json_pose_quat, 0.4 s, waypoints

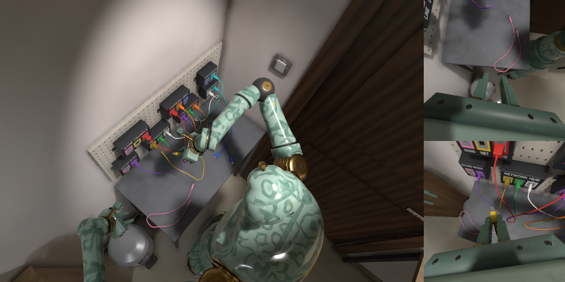R 442 -71 1134, 45 20 -87, 42 -91 1, 12. L 468 246 992, -9 -49 -86, -98 18 0, 26. Base. Camera 170 260 2103, 19 -42 -89, -80 -58 11
{"right": {"position": [0.442, -0.071, 1.134], "rotation": [0.052, -0.944, -0.208, -0.250], "gripper": 0.012}, "left": {"position": [0.468, 0.246, 0.992], "rotation": [0.201, 0.618, -0.742, 0.165], "gripper": 0.026}, "base": [0.000, 0.000, 0.000]}

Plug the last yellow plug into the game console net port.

{"right": {"position": [0.494, -0.058, 1.161], "rotation": [-0.002, -0.966, -0.002, -0.258], "gripper": 0.000}}
